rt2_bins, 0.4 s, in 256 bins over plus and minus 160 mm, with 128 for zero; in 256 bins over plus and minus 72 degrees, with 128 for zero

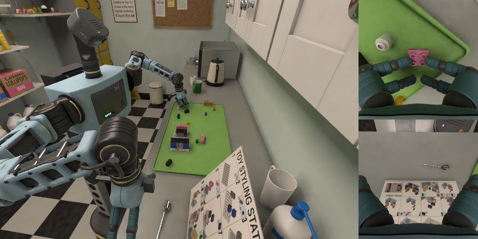R 466 -351 222, 0 0 -100, -25 97 0, 112, tips 19 -95 113, 19 94 113, -19 94 113, -19 -94 113. L 245 546 6, 12 12 -98, -71 70 0, 20, tips 19 18 108, 19 -18 108, -19 -11 105, -19 12 106. Base. Camera 646 -520 636, -31 77 -55, 93 37 0

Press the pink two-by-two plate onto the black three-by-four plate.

0 128 128 128 128 128 128 0 128 128 128 128 128 128 128 128 128 128 128 128 130 123 149 128 128 124 243 128 128 128 128 128 128 128 128 128 128 128 128 128 128 128
